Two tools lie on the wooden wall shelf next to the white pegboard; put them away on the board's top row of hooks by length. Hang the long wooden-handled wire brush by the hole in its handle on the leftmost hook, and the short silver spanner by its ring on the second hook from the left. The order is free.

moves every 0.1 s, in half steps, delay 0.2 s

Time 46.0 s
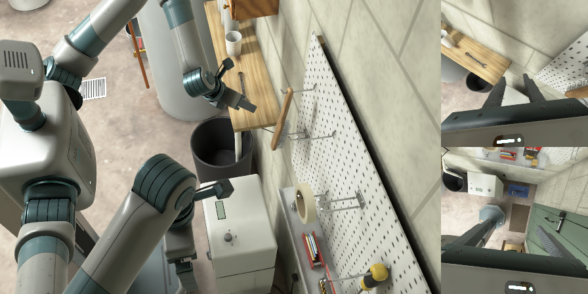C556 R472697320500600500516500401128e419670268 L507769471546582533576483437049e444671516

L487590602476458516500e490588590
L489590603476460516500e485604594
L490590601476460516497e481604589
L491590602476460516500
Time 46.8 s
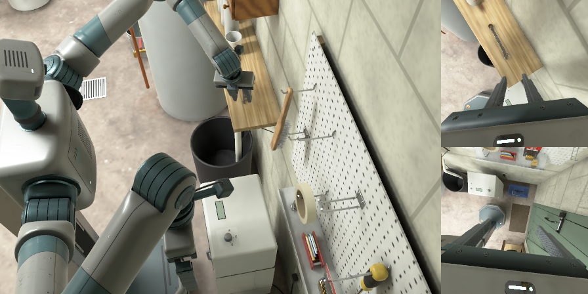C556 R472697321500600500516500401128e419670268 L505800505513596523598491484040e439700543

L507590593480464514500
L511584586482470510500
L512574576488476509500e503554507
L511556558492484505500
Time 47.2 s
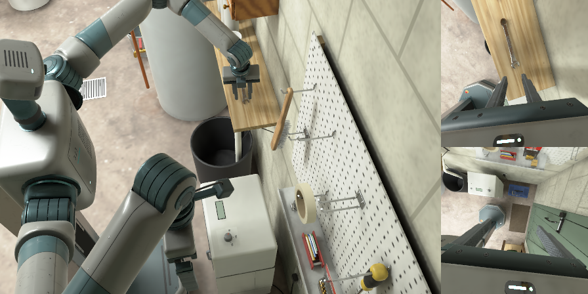C556 R472697321500600500516500401128e419670268 L506814520501599513600498504040e437712548

L508538540496490502500
L504522521
hold
hold
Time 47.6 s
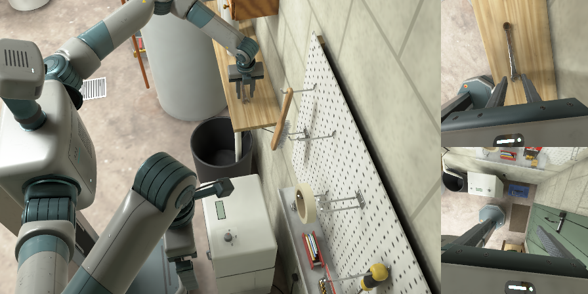C556 R472697321500600500516500401128e419670268 L508821526499599511599500510040e437717549

hold
hold
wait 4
L499498497
hold
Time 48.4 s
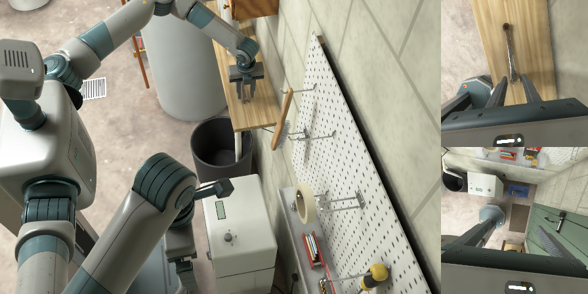C556 R472697321500600500516500401128e419670268 L508821526499599511599500510040e437717549

hold
hold
hold
L496498510498500499497
L495500520498500499495
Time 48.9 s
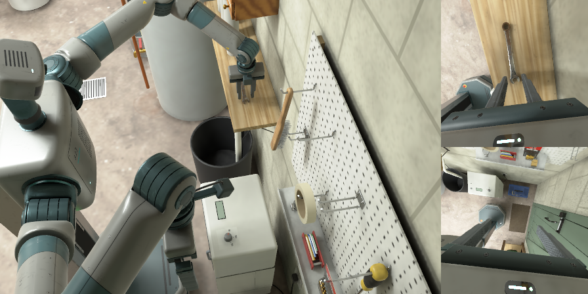C556 R472697321500600500516500401128e419670268 L508821526499599511599500510040e437717548

L493504538
L489508552500500500497
L488512563
L489516564
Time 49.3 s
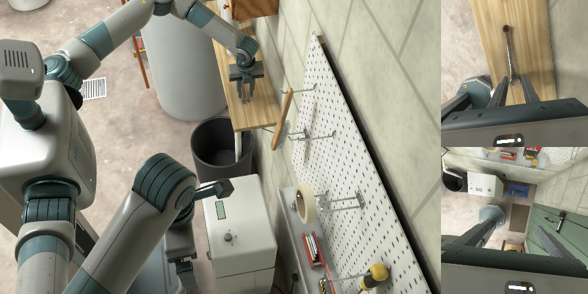C556 R472697321500600500516500401128e419670268 L508822530499599510599500510032e435718550

L491518553
L492520540
L494518525
L496514514
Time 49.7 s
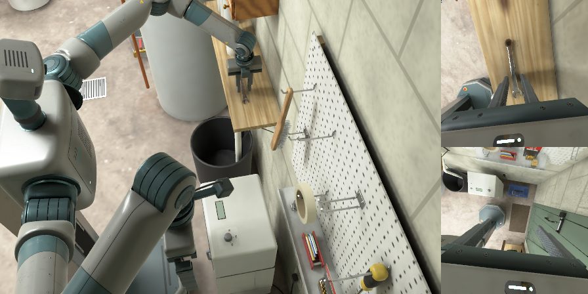C556 R472697321500600500516500401128e419670268 L507824539499599510599500510032e433721553

L499508506
hold
hold
L497500501500500500468
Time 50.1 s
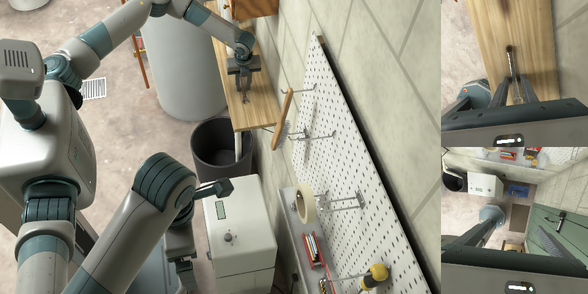C556 R472697321500600500516500401128e419670268 L506827541499599510599500510032e432722553

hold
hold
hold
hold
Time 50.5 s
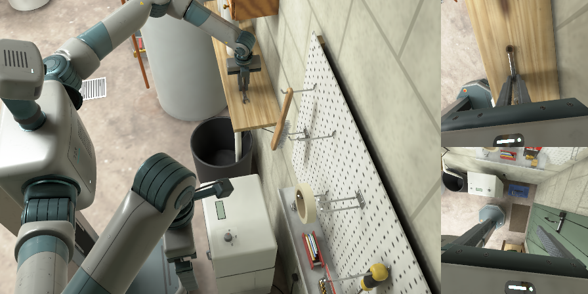C556 R472697321500600500516500401128e419670268 L506827541499599510599500510013e432722553

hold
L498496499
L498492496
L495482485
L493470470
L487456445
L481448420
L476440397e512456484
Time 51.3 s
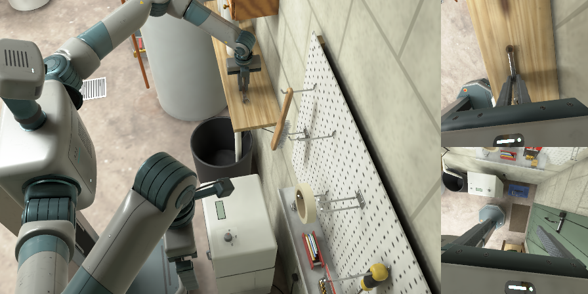C556 R472697321500600500516500401128e419670268 L506823537499599510599500510013e432720553

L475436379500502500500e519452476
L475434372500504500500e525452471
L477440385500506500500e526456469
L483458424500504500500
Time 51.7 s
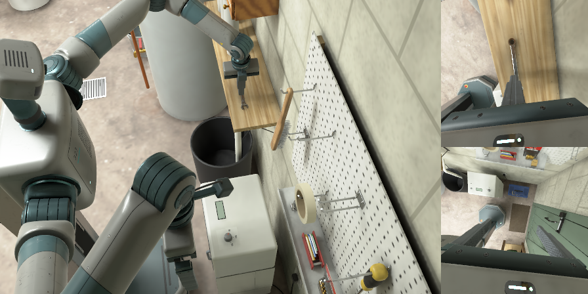C556 R472697321500600500516500401128e419671268 L503815522500599511600499510000e434712551

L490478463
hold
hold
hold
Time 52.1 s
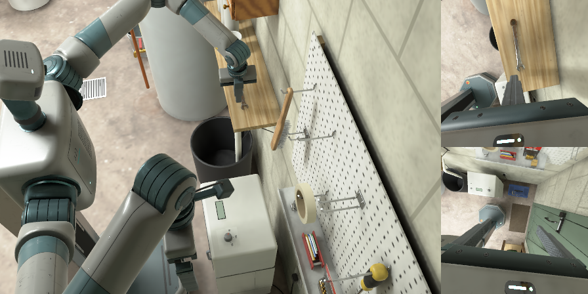C556 R472697320500600500516500401128e419670268 L500809510500599511600499508000e436708548

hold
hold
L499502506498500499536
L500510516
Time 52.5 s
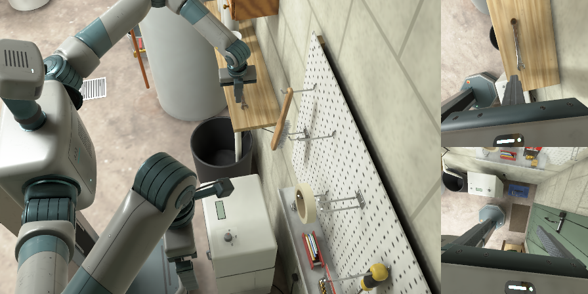C556 R472697321500600500516500401128e419670268 L500809510500599511600499508000e436708548

L504522533496500500500
L506532548491498499507
L509542562488498500500
L509546569487498499500
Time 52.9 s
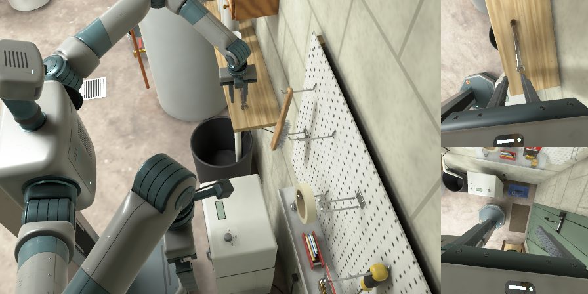C556 R472697320500600500516500401128e419670268 L501812514500600509600499508035e434710550

L509546573488498500500
L509546573491498499500
L508542568494498499500
L507538558496500500497
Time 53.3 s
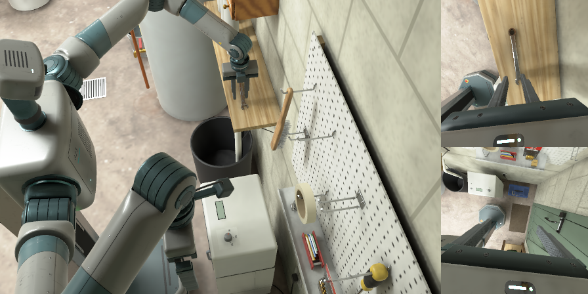C556 R472697321500600500516500401128e419670268 L503819525500600502600500509035e431717554

L506534541498500499500
L503528525498500499497
L501522514
L499514509501500498500
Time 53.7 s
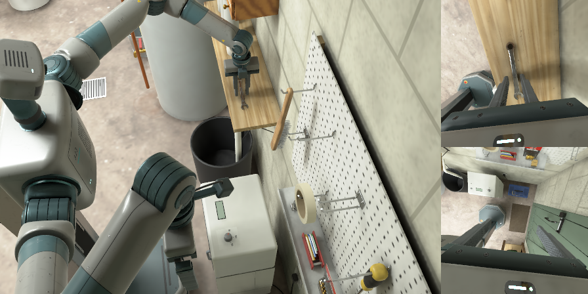C556 R472697321500600500516500401128e419670268 L505826533500600500600500509030e430722555

hold
hold
hold
hold
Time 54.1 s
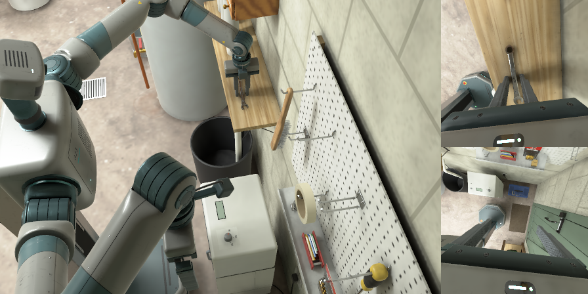C556 R472697321500600500516500401128e419670268 L505827534500600500600500509030e430723555

L498500499500500500470
hold
hold
hold
hold
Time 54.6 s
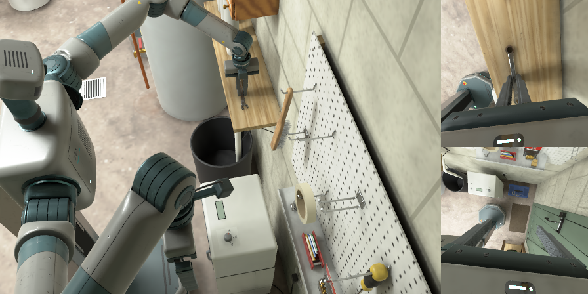C556 R472697321500600500516500401128e419670268 L505827534500600500600500509013e430723555

hold
L497496501
L497492498
L496482488
L492472474
L486458449e507468493
L482448426
